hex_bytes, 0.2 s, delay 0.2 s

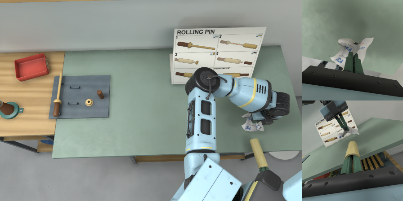R 493 1032 104, -8 19 98, 97 25 3, 7. L 478 992 297, 1 100 0, 100 -1 7, 3. Base. Camera 1097, 0 93 37, 100 0 0

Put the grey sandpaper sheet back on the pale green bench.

81080378280A8006EFCCC8028018F8800800800F18800800800
